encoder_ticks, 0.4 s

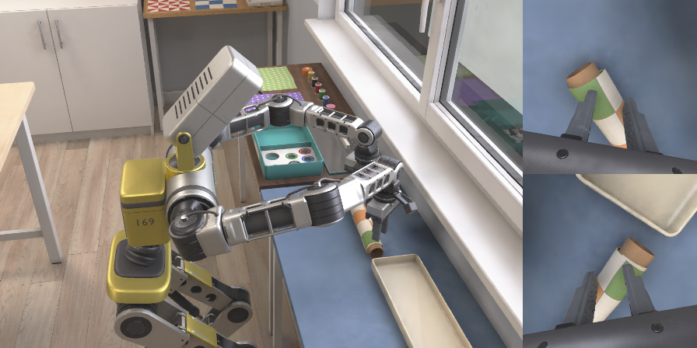R joints 107 9 -116 59 -64 80 -91, 553 -64 58, 0 0 -100, -71 -71 0, 31. L joints 97 20 -96 64 97 -90 88, 557 125 58, 0 0 -100, 71 -70 0, 32. Torso joints 240. Base. Camera 77 -1221 1045, 11 83 -55, 99 -13 -1
3260,2148,728,2722,1324,2953,1016,31,3146,2281,961,2773,3153,1026,3051,32,240,0,0,2048

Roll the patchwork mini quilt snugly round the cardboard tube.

3241,2124,731,2660,1323,2963,984,31,3140,2258,963,2720,3146,1030,3022,31,240,0,0,2048
